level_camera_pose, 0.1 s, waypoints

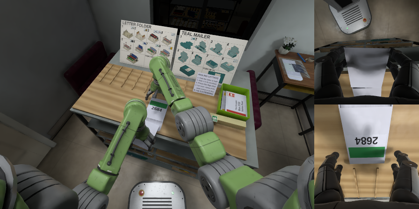R 12 647 490, 0 100 0, -95 0 30, 126, tips 18 -74 147, 18 74 146, -18 74 147, -18 -74 147. L -82 660 236, -2 100 -8, -92 1 40, 100, tips 18 58 147, 18 -57 147, -18 -57 147, -18 58 147. Base. Head 0 55. Camera 717, 0 82 57, 100 0 0
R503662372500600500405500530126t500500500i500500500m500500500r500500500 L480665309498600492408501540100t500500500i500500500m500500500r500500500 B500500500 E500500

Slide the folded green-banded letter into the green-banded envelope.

R503667372499600500405499530126m500500499r500499500 L480666311496599486408501539085t500495501i500509501m500510501r500488501 E497500
